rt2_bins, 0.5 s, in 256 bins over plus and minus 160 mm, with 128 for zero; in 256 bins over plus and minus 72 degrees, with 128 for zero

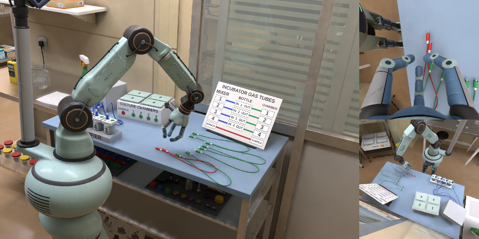R 364 -209 106, -12 40 -91, 77 -54 -34, 22, tips 0 -19 147, 17 9 146, -16 9 146. Base. Camera -963 -968 897, 80 43 -42, 49 -87 5

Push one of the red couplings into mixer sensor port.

0 136 172 114 126 143 77 215 128 128 128 128 128 128 128 128 128 128 128 128
